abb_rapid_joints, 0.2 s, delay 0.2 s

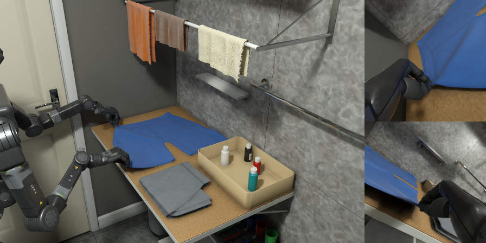R joints 8 14 -42 108 -44 -53 60, 490 -64 867, 63 0 -77, 77 0 63, 0, tips 15 43 125, 22 54 127, 2 51 125, -12 47 122, -28 49 109. L joints 27 27 -5 79 27 -55 0, 603 365 842, 20 0 -98, -98 0 -20, 0, tips 15 -39 124, 22 -51 126, 5 -49 125, -12 -47 122, -28 -49 110. Torso joints 332. Base. Camera 25 -1398 1806, 45 76 -46, 86 -51 -1
T_ROB_R: MoveAbsJ [8.5,13.8,-41.8,108.4,-44.4,-52.7,60.0], vmax, fine, tool0;
T_ROB_R: g_MoveTo 0.0;
T_ROB_R: Set_thumb [14.7,43.4,125.2];
T_ROB_R: Set_index [22.1,53.7,126.6];
T_ROB_R: Set_middle [2.3,50.5,125.3];
T_ROB_R: Set_ring [-12.2,47.0,122.0];
T_ROB_R: Set_little [-28.0,49.1,109.2];
T_ROB_L: MoveAbsJ [27.2,26.6,-5.4,78.7,27.1,-54.9,-0.2], vmax, fine, tool0;
T_ROB_L: g_MoveTo 0.0;
T_ROB_L: Set_thumb [14.9,-39.4,124.1];
T_ROB_L: Set_index [22.0,-50.9,125.9];
T_ROB_L: Set_middle [5.1,-49.2,124.8];
T_ROB_L: Set_ring [-12.5,-46.9,122.0];
T_ROB_L: Set_little [-28.0,-48.6,109.6];
Set_torso [332.2];
Set_base [0.0,0.0,0.0];

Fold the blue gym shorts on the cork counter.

T_ROB_R: MoveAbsJ [9.0,14.1,-41.7,114.8,-39.7,-58.3,53.7], vmax, fine, tool0;
T_ROB_R: Set_thumb [19.5,79.4,106.8];
T_ROB_R: Set_index [18.8,31.3,116.9];
T_ROB_R: Set_middle [4.5,41.1,120.3];
T_ROB_R: Set_ring [-12.2,47.4,121.6];
T_ROB_R: Set_little [-27.7,49.8,109.2];
T_ROB_L: MoveAbsJ [20.6,27.5,-2.4,87.3,26.4,-50.4,1.2], vmax, fine, tool0;
T_ROB_L: Set_thumb [19.9,-71.7,107.5];
T_ROB_L: Set_index [19.0,-30.3,115.7];
T_ROB_L: Set_middle [4.8,-40.4,120.1];
T_ROB_L: Set_ring [-12.5,-47.2,121.9];
T_ROB_L: Set_little [-27.7,-49.4,109.5];
